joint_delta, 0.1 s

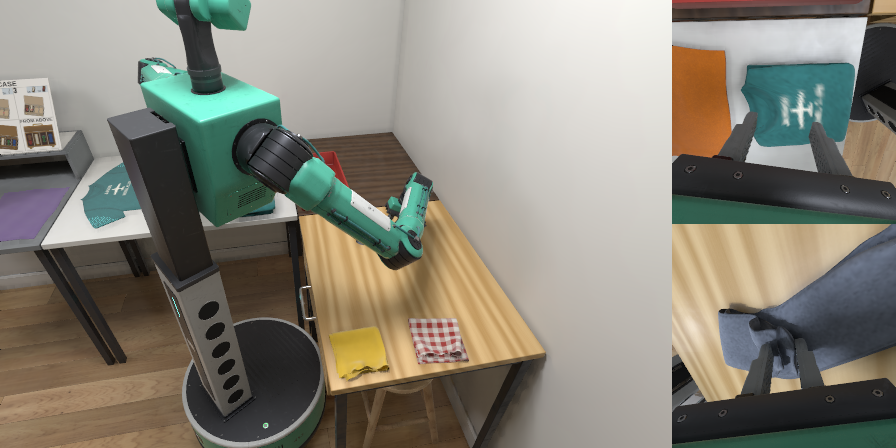R joints 38 27 -48 76 70 -97 -19, 556 -177 833, -35 28 -89, 70 -55 -45, 25. L joints 66 82 -85 136 74 -80 12, 364 359 1014, 0 1 -100, -68 -73 -1, 59. Torso joints 764. Base. Camera -341 -888 1739, 53 59 -62, 74 -67 -1

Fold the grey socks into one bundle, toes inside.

R506519475552419529537500 L500500500500500500500500 B500500500
